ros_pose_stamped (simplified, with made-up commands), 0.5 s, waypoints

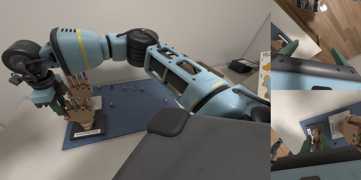R 568 -116 162, 3 -2 -100, 75 -66 4, 31. L 322 174 367, 0 0 -100, 0 100 0, 110. Base. Head -52 40. Camera 177 -67 487, 47 -61 -64, -79 -61 0
right_pose: {position: {x: 0.5681, y: -0.1161, z: 0.1615}, orientation: {x: 0.911, y: 0.412, z: 0.011, w: 0.016}}
right_gripper: {position: 0.0309}
left_pose: {position: {x: 0.3224, y: 0.1735, z: 0.3668}, orientation: {x: 0.000, y: 1.000, z: -0.001, w: 0.001}}
left_gripper: {position: 0.1100}
base: {forward: 0.0000, left: 0.0000, turn_left: 0.000}
head: {pan: -0.916, tilt: 0.700}

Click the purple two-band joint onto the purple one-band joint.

right_pose: {position: {x: 0.5679, y: -0.1163, z: 0.1900}, orientation: {x: 0.911, y: 0.412, z: 0.010, w: 0.017}}
right_gripper: {position: 0.0334}
left_pose: {position: {x: 0.3223, y: 0.1735, z: 0.3664}, orientation: {x: 0.000, y: 1.000, z: -0.001, w: 0.001}}
